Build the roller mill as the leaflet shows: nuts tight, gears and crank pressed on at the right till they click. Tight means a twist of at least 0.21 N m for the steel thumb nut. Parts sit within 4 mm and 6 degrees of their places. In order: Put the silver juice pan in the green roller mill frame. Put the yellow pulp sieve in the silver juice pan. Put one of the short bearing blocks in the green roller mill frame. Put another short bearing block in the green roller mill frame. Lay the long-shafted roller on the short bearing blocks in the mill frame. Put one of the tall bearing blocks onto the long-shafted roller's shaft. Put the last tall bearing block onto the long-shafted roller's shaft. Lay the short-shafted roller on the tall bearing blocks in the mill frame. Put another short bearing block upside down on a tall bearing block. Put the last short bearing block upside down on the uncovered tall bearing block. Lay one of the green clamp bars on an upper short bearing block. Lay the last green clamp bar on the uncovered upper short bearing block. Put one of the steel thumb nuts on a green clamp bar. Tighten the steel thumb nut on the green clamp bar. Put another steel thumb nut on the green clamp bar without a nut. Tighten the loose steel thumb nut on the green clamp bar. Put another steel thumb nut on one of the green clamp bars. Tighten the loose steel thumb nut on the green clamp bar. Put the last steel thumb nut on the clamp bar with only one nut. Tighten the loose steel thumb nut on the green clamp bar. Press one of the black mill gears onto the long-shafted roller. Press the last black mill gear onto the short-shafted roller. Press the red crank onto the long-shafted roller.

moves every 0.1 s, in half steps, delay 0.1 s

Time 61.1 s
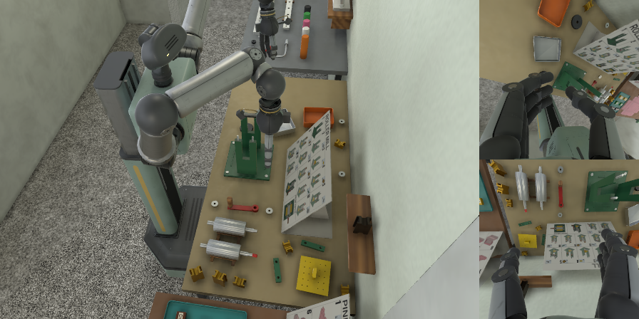C551 R509705435500600501509499600126t500425645i523574647m500574647r477574647e441640404 L518719568509594467526466409020t500519644i523482646m500482646r477482646e452671630

R497462499e500460500 L497462499e498460501
R498462501e500458500 L497460499e498458501
R497462499e500458500 L497460499e500460500
R497458499e500458500 L497458499e500458500
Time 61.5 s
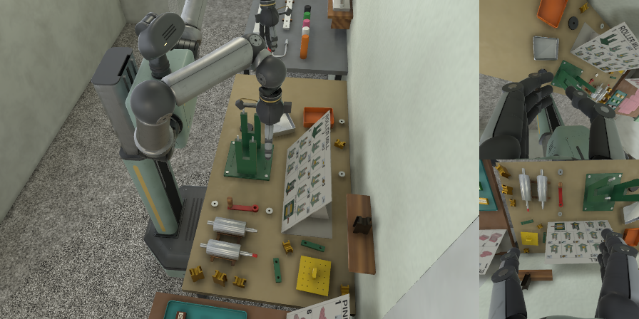C551 R509696435500600501509499600126t500425645i523574647m500574647r477574647e441631404 L518710569509594467525466409020t500519644i523482646m500482646r477482646e452662630

R497460499e499458498 L497462499e498460501
R497460499e500458500 L497460499e498458501
R496462500e500460500 L497462499e500460500
R496460502e499458503 L497458499e500458500
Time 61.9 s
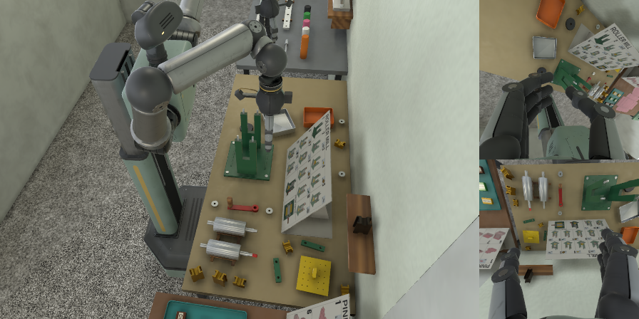C551 R509687435500600501509499600126t500425645i523574647m500574647r477574647e441622404 L518701568509594467525466409020t500519644i523482646m500482646r477482646e452653630

R498460501e500458500 L498460501e500458500
R497462499e502458499 L498462501e498460501
R497460499e500458500 L497458499e500458500
R497460499e500458500 L497458499e500458500
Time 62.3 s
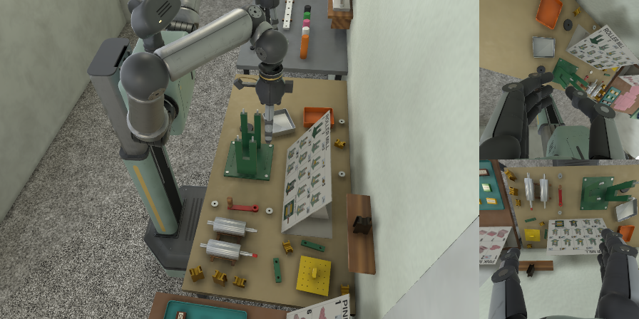C551 R509678435500600501509499600126t500425645i523574647m500574647r477574647e441613404 L518692569509594467525466409020t500519644i523482646m500482646r477482646e452644630

R497458499e499458503 L497458499e500458500
R497460499e501458502 L497460499e498458501
R497462499e500460500 L497462499e498460501
R497462499e500460500 L497460499e500460500
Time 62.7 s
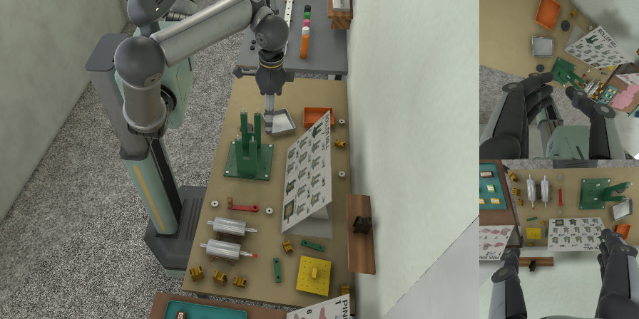C551 R509668435500600501509499600126t500425645i523574647m500574647r477574647e441604404 L518683568509594467525466409020t500519644i523482646m500482646r477482646e452635630

R497462499e500460500 L497462499e500460500
R497460499e501458502 L497460499e500458500
R496460500e501458502 L497458499e498458501
R496462502e500460500 L497462499e498460501
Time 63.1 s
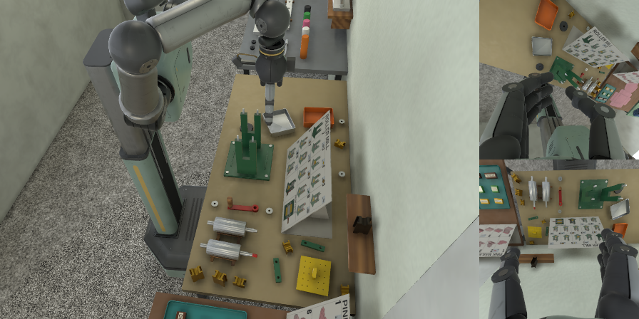C551 R509659435500600501509499600126t500425645i523574647m500574647r477574647e441595404 L518674568509594467525466409020t500519644i523482646m500482646r477482646e452626630

R497464499e500462500 L498464501e499462503
R497462499e500460500 L498462501e501462502
R497462499e500460500 L497462499e500460500
R497462499e500460500 L497462499e498460501
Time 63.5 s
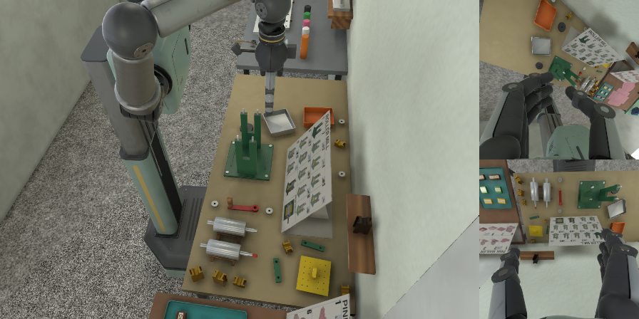C551 R509651435500600501509499600126t500425645i523574647m500574647r477574647e441586404 L518665569509594467526466409020t500519644i523482646m500482646r477482646e452618630

R497460499e501458502 L497460499e498458501
R497460499e501458502 L497460499e500460500
R498460501e500458500 L497460499e500458500
R496464500e501460497 L497462499e499460503
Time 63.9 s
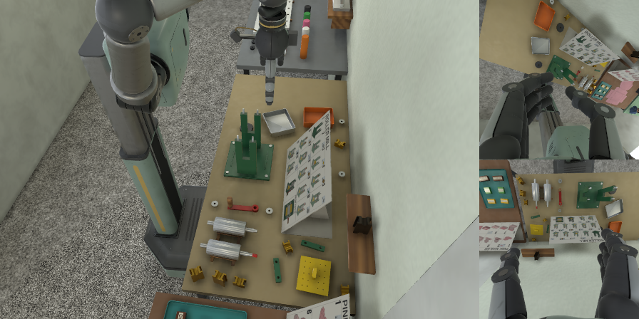C551 R509642435500600501509499600126t500425645i523574647m500574647r477574647e441577404 L518656568509594467525466409020t500519644i523482646m500482646r477482646e452609630

R496470500e501462493 L497468499e499464503
R497476499e501468493 L496476500e500470504
R497482499e501478497 L496482500e499480503
R497490499e500488500 L497490499e498490501
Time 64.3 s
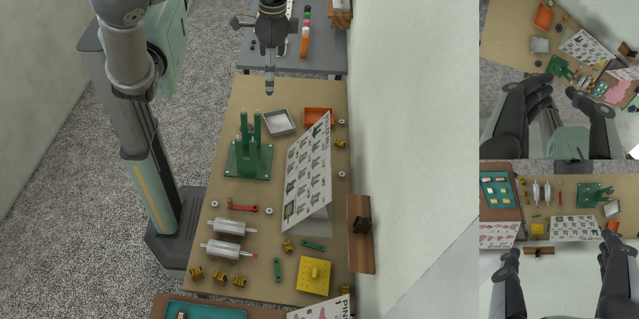C551 R509635435500600501509499600126t500425645i523574647m500574647r477574647e441571403 L518650568509594468525466409020t500519644i523482646m500482646r477482646e452602631

hold
hold
hold
E511497
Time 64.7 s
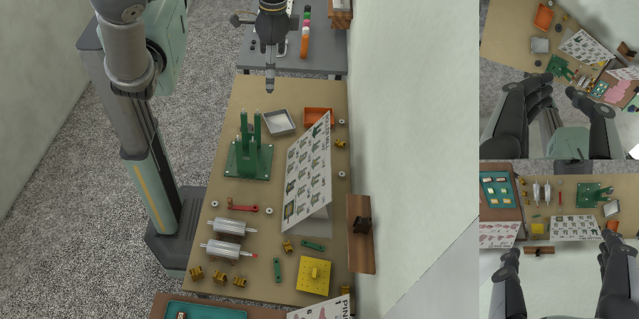C551 R509635435500600501509499600126t500425645i523574647m500574647r477574647e441570403 L518649568509594467525466409020t500519644i523482646m500482646r477482646e452602631

E534491
E557485
E566483
E552486
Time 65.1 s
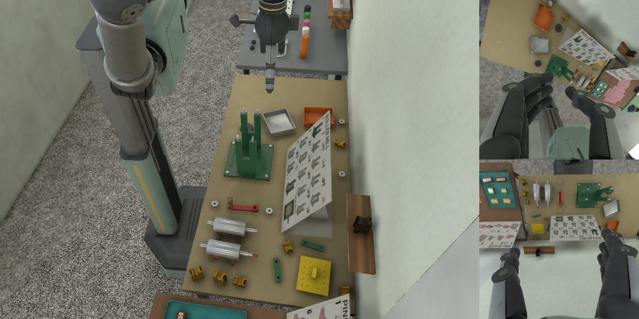C551 R509635435500600501509499600126t500425645i523574647m500574647r477574647e441570403 L518649568509594467525466409020t500519644i523482646m500482646r477482646e452602631

hold
hold
hold
hold
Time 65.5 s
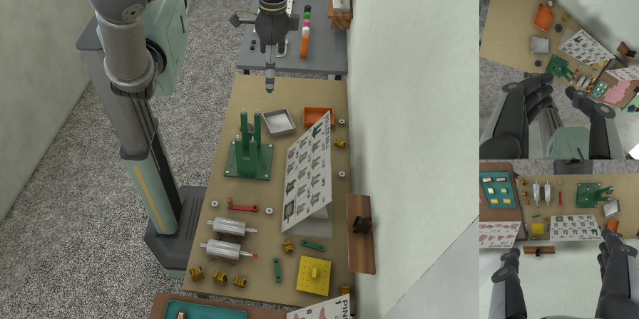C551 R509635435500600501509499600126t500425645i523574647m500574647r477574647e441570403 L518649568509594467525466409020t500519644i523482646m500482646r477482646e452602631

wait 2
L498524502
L498552504e510542521
L499580506498500500500e517566529
L499596508e517578531
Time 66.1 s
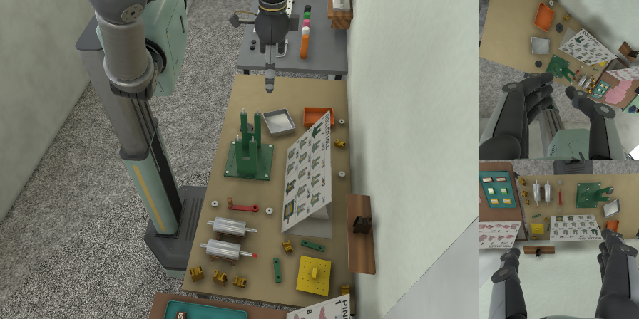C551 R509635435500600501509499600126t500425645i523574647m500574647r477574647e441570403 L518656569509594467525466409020t500519644i523482646m500482646r477482646e454610634

L499608508e515584529
L499612508
L499618508
L497616506
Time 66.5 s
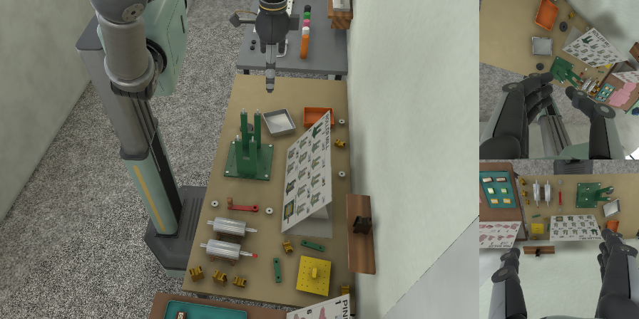C551 R509635435500600501509499600126t500425645i523574647m500574647r477574647e441570403 L519680571509594467526466410020t500519644i523482646m500482646r477482646e456626640

L497616508500500498500
L499614508e497556510
L501614508e501548506
L499616510e499540506
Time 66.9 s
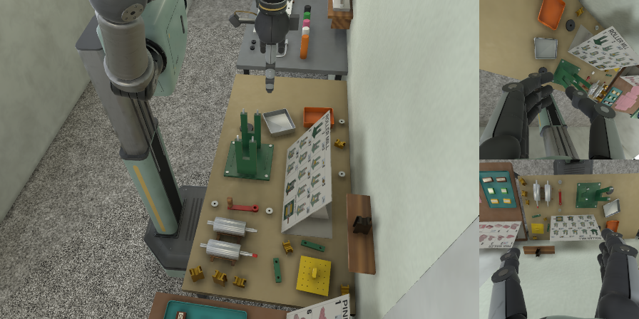C551 R509634435500600501509499600126t500425645i523574647m500574647r477574647e441570403 L519705573509594467525466409020t500519644i523482646m500482646r477482646e455637642

L499614508498500498500e500534502
L499614508
L501614510
L501614510
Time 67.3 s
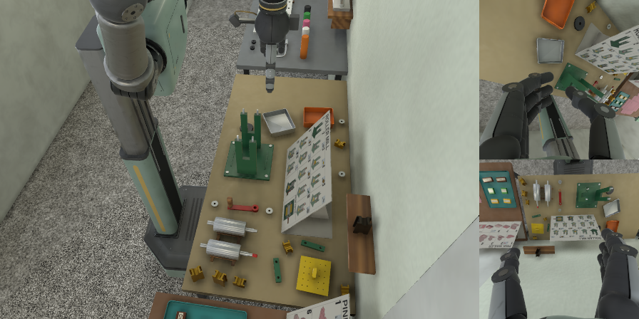C551 R509634435500600501509499600126t500425645i523574647m500574647r477574647e441570403 L519731576509594467525465410020t500519644i523482646m500482646r477482646e457643641

L501616508e529528491
Re499502506 L501616508e531536489
L501614508e533538485
L501616508
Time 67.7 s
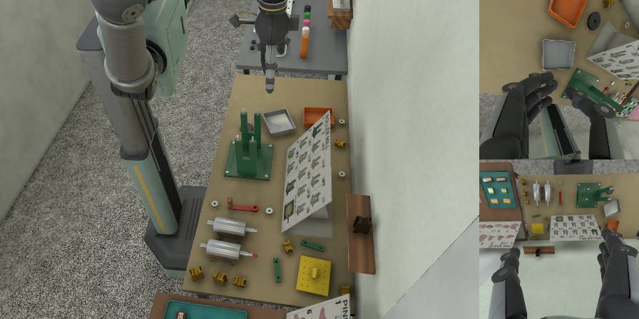C551 R509634435500600501508499600126t500425645i523574647m500574647r477574647e441570403 L520756578509594467525466410020t500519644i523482646m500482646r477482646e465650639

L501610506e538544478
L503604506
L502592504
L502574500
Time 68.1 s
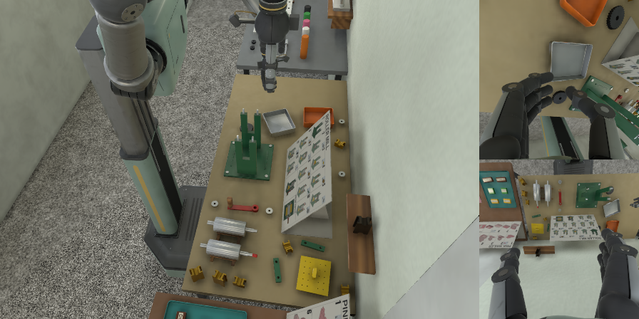C551 R509634435500600501509499600126t500425645i523574647m500574647r477574647e441570403 L520780579509594467525466410020t500519644i523482646m500482646r477482646e473659633

L500558498
L500548496
L499538494
L501530492
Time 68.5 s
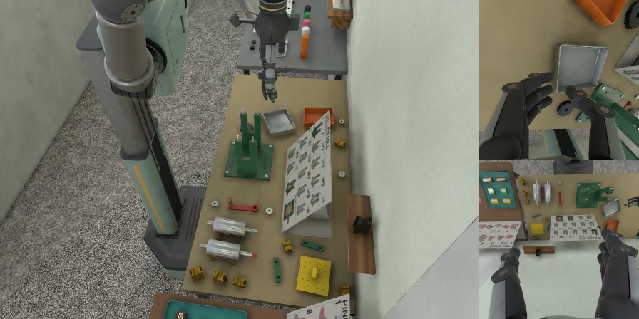C551 R509634435500600501509499600126t500425645i523574647m500574647r477574647e441570403 L521792579509594467525466410020t500519644i523482646m500482646r477482646e478665629

L501522494
L499518494
L499514494
L499512494
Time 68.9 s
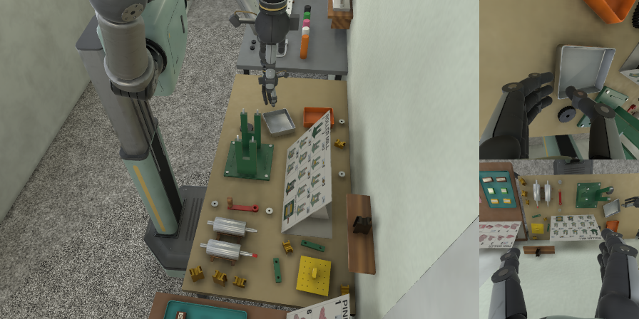C551 R509634435500600501509499600126t500425645i523574647m500574647r477574647e441570403 L521797578509594467525465410020t500519644i523482646m500482646r477482646e479668627

L500508496
hold
hold
hold
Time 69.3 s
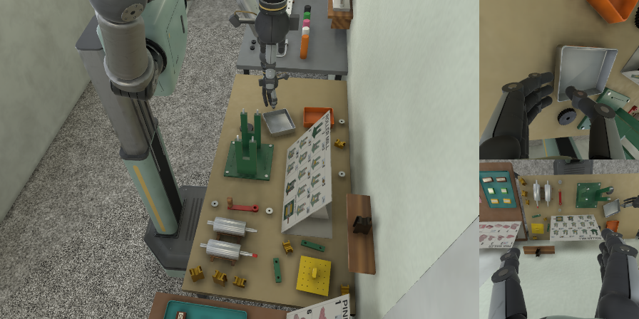C551 R509634435500600501509499600126t500425645i523574647m500574647r477574647e441570403 L521798577509594467525466410020t500519644i523482646m500482646r477482646e480669627

L498502500
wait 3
L504514502
L508528501
L508534495
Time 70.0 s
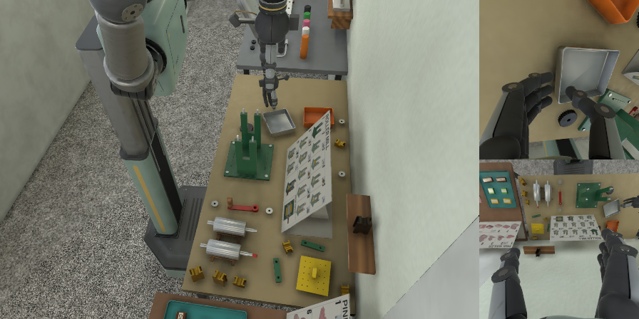C551 R509634435500600501509499600126t500425645i523574647m500574647r477574647e441570403 L523801578509594467525466410020t500519644i523482646m500482646r477482646e481671625

L503534492
L503532490
L501530490
L499518492
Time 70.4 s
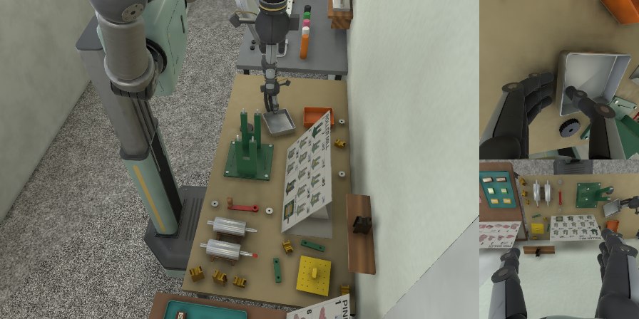C551 R509634435500600501509499600126t500425645i523574647m500574647r477574647e441570403 L524808575509594467525466410020t500519644i523482646m500482646r477482646e484676621

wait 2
Lt500499500i500501500m500501500r500501500
Lt500496500i500504500m500504500r500504500
hold
Lt500496500i500504500m500504500r500504500
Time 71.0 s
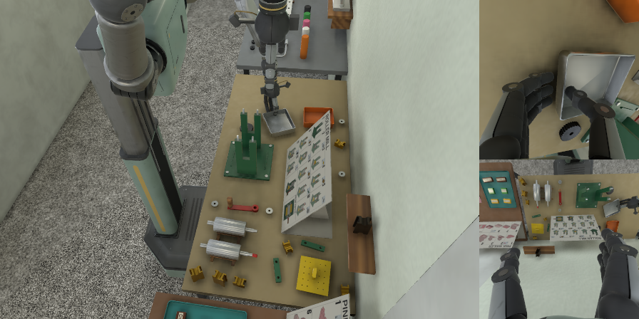C551 R509634435500600501509499600126t500425645i523574647m500574647r477574647e441570403 L524809575509594467525466410016t500518644i523484646m500484646r477484646e484676621

Lt500496500i500504500m500504500r500504500
Lt500496500i500504500m500504500r500504500
Lt500496500i500504500m500504500r500504500
Lt500496500i500504500m500504500r500504500
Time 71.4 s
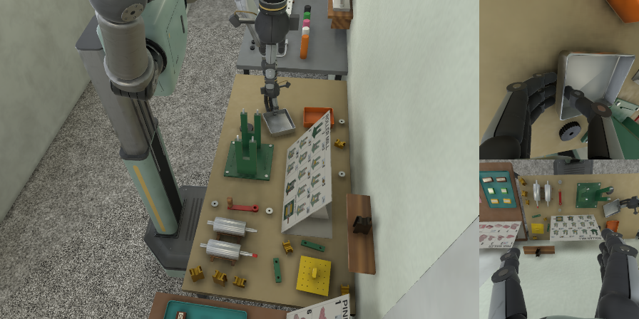C551 R509634435500600501509499600126t500425645i523574647m500574647r477574647e441570403 L524809575509594467525466410008t500514645i523489646m500489646r477489646e484676621

Lt500501500i500504500m500504500r500504500
Li500504500m500504500r500504500
Li500505500m500505500r500505500
Lt500494498i500501499m500502499r500502499
Lt500482492i500505497m500506497r500506497
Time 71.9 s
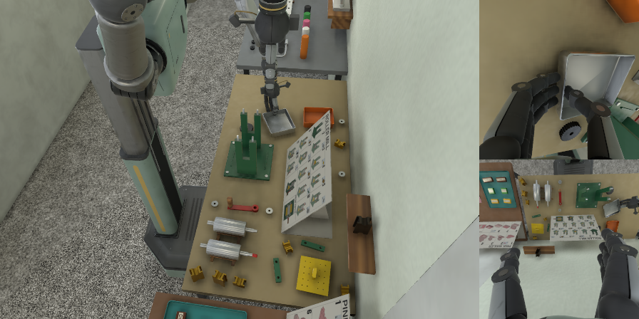C551 R509634435500600501509499600126t500425645i523574647m500574647r477574647e441570403 L524809575509594467525466410003t500515645i523494647m500494647r477494647e484676621

Lt500473485i500510494m500510494r500510494
Lt500473484i500512494m500513493r500513493
Lt500474485i500513494r500514493
L500500500500500500500
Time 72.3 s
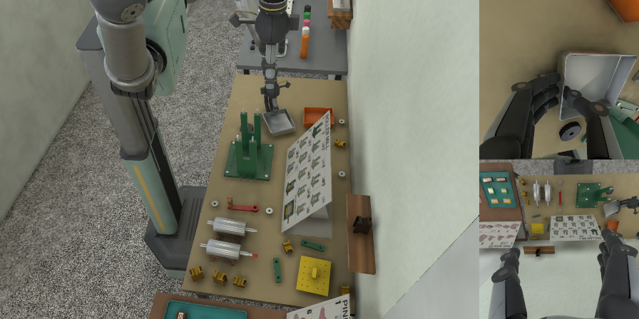C551 R509634435500600501509499600126t500425645i523574647m500574647r477574647e441570403 L524809575509594467525466409000t500510643i523493646m500494646r477494646e484676620

Lt500476486m500513494
L498500498
hold
hold
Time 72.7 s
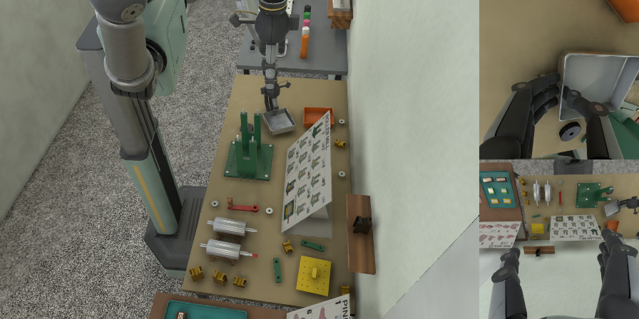C551 R509634435500600501509499600126t500425645i523574647m500574647r477574647e441570403 L524809575509594467525466409000t500510643i523493646m500494646r477494646e484676620

hold
L497478508
L493452515500498500500
L491426509500488502500
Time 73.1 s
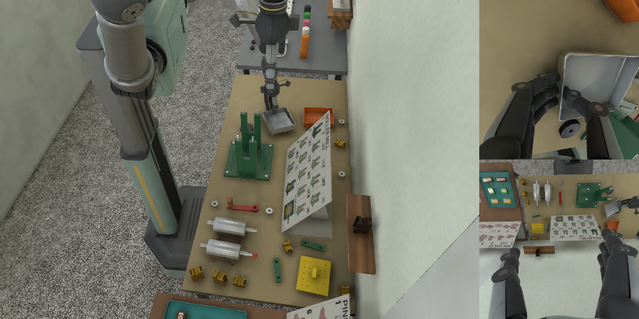C551 R509635435500600501509499600126t500425645i523574647m500574647r477574647e441570403 L523804577509594468526467409000t500509643i523493646m500494646r477494646e482673624

L487408493502478504500e468444543
L486396479504470504500e469438539
L483394469502468504500
L484392461502466504500
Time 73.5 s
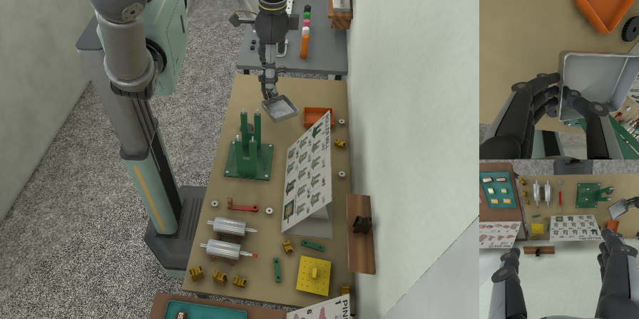C551 R509634435500600501509499600126t500425645i523574647m500574647r477574647e441570403 L521782573513595472544469416000t500509643i523493646m500494646r477494646e475660632

L484394457502466504500
L482396453502466504500
L481398449502466504500
L479406442502466502500
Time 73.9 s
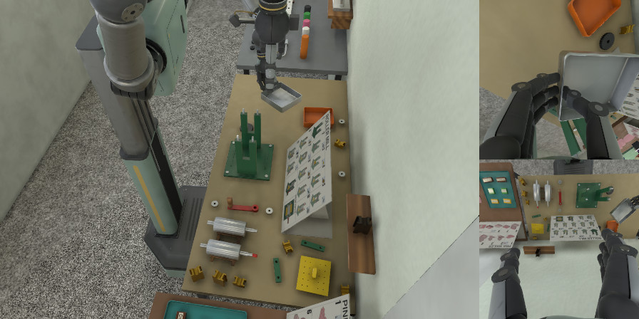C551 R509634435500600501509499600126t500425645i523574647m500574647r477574647e441570403 L517759564518596479565472430000t500509643i523493646m500494646r477494646e472654635

L476414432502466502500
L471424420502466502500e574474455
L468434411502466502500e600470431
L465448405502466500500e615470401
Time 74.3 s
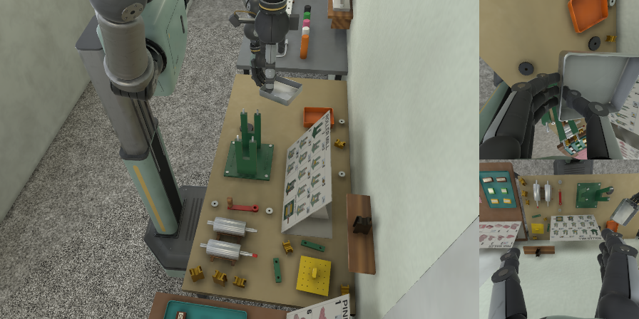C551 R509635435500600501508499600126t500425645i523574647m500574647r477574647e441570403 L512742547522596485581473448000t500509643i523493646m500494646r477494646e486648626

L465460399502466500500
L463474401502466500500
L465482405502468498500e597464332
Re500500500 L470486418500472496500e570446339
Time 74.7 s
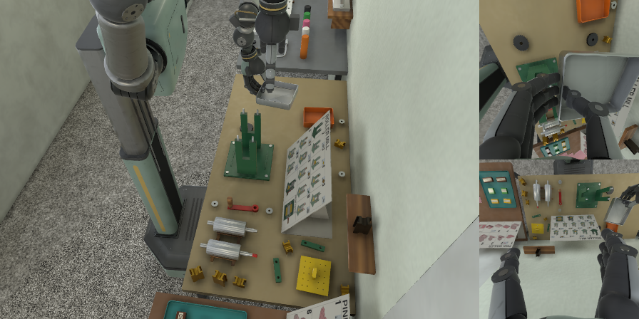C551 R509635435500600501508499600126t500425645i523574647m500574647r477574647e441571404 L505735525526596492591472469000t500509643i523493646m500494646r477494646e510642595

L474488434500476498500e541434356
L477490444500480498500e523436375
L480498458500484498500i500514493m500514493e509452403
L487496465500488498500e501454424
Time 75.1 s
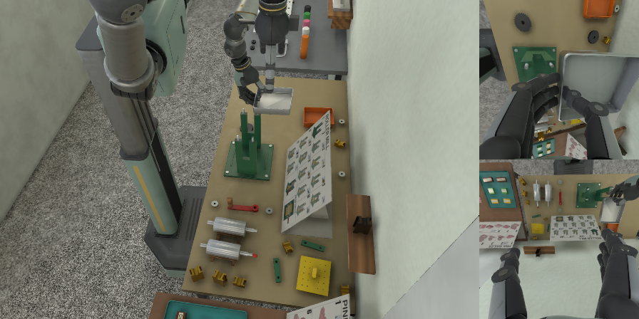C551 R509635435500600501509499600126t500425645i523574647m500574647r477574647e441570403 L500733512529596496594471484000t500509643i523493646m500494646r477494646e516629567

L489496473500492498500e494458436
L490498481500494498500e494470452
L493498485500494498500
L493498487500494500500e495490472
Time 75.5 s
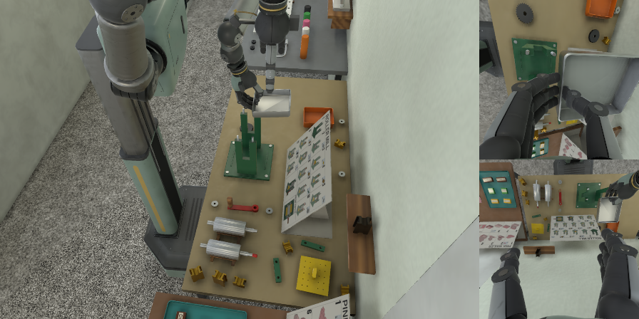C551 R509635435500600501509499600126t500425645i523574647m500574647r477574647e441570403 L499732507530595497595470489000t500509643i523493646m500494646r477494646e515623555

L495498486498496498500e494486474
L495500492498498498500e494486482
Le497494494
hold
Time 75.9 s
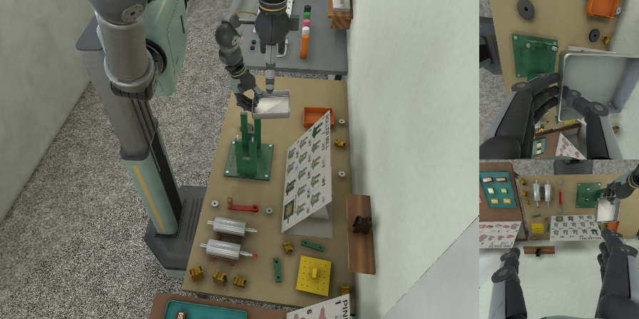C551 R509635435500600501509499600126t500425645i523574647m500574647r477574647e441570403 L498732505530595497595470491000t500509643i523493646m500494646r477494646e514621552

hold
L498500500
hold
B497500500
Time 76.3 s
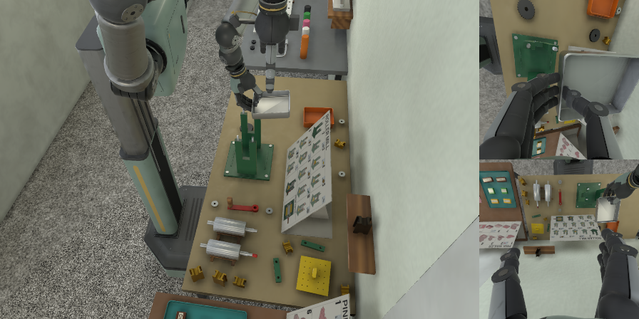C551 R509635435500600501509499600126t500425645i523574647m500574647r477574647e441570403 L498732505530595497595470491000t500509643i523493646m500494646r477494646e514621552

B489500498
Lt500477487 B476501496
B463502495
B453502494
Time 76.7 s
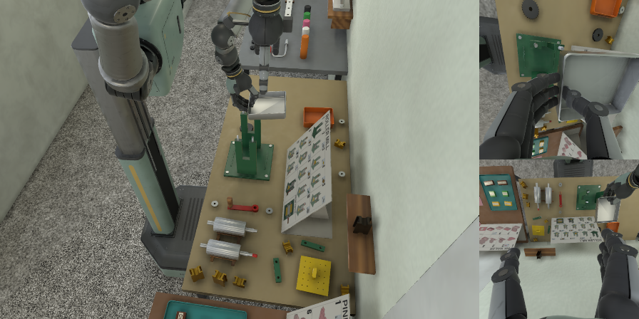C551 R500635435499600501510499600126t500425645i523574647m500574647r477574647e430570404 L490732505529596497595470490000t500509643i523493646m500494646r477494646e505621552

B445503493
B440503492
B439503491
B441503491
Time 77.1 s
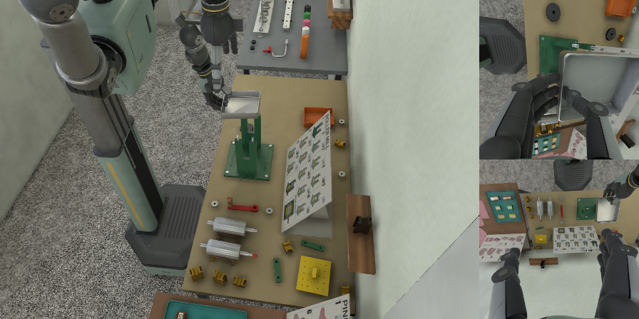C551 R472634437500600501512499599126t500425645i523574647m500574647r477574647e403570407 L463731507530595496595470488000t500509643i523493646m500494646r477494646e481621554

B445503492
B451502493
B462501495
B475501496
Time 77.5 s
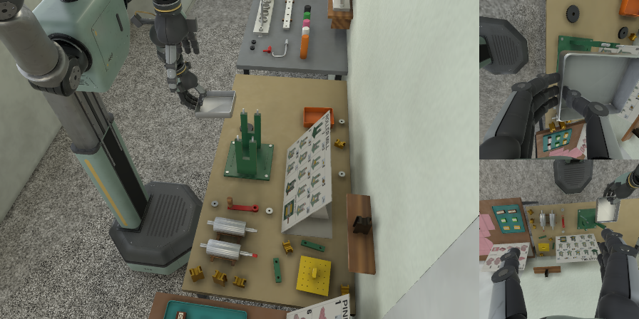C551 R448634438500600501514499599126t500425645i523574647m500574647r477574647e380570410 L442731509530595495594470486000t500509643i523493646m500494646r477494646e461621555

B488501498
hold
hold
hold
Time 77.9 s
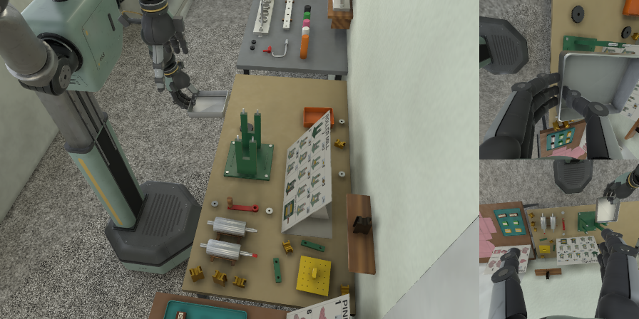C551 R447635438500600501514499599126t500425645i523574647m500574647r477574647e377570411 L440732509530595495594470485000t500509643i523493646m500494646r477494646e459621555

hold
hold
hold
hold
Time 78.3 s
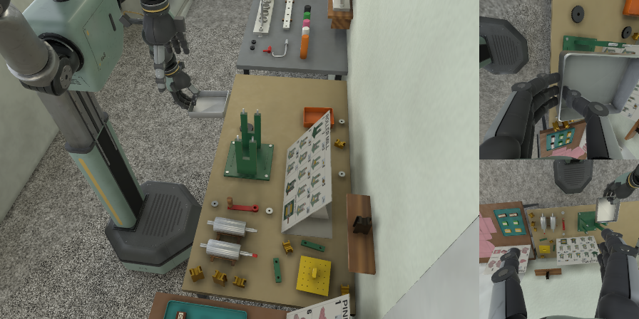C551 R446634439500600501514499599126t500425645i523574647m500574647r477574647e376570411 L439731509530595495594470485000t500509643i523493646m500494646r477494646e459621555

hold
hold
L482518505
L467540507
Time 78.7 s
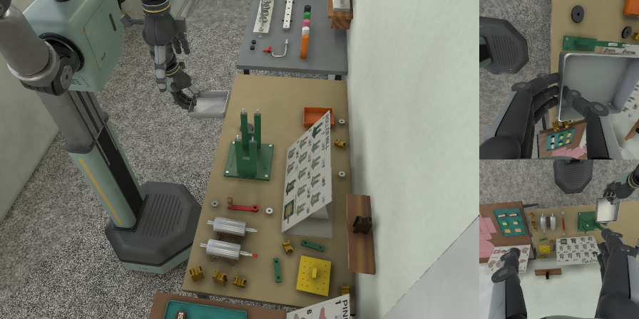C551 R446635439500600501514499599126t500425645i523574647m500574647r477574647e377570411 L439733510530595495594470486000t500509643i523494646m500494646r477494646e459622554

L453562507
L447578508
L447592510
Re498500500 L457600509e492594447
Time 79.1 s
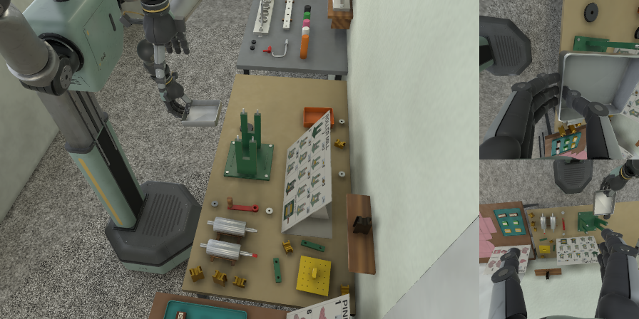C551 R446635438500600501514499599126t500425645i523574647m500574647r477574647e377570411 L428750511530595495594470485000t500509643i523494646m500494646r477494646e459639541

L482606505e497590478
L508606499e504596524
L531598493e508604570
L544588493498500500500e504600596
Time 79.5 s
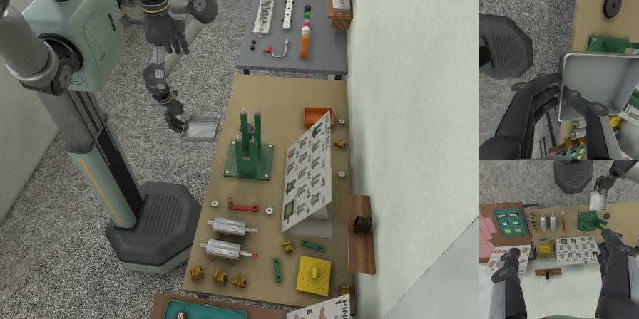C551 R446635438500600501514499599126t500425645i523574647m500574647r477574647e376570411 L429772511530595496594470485000t500509643i523494646m500494646r477494646e459661545

L544572495e498584593
L538558494e491566574
L529544494e491542546
L521536495e491532532
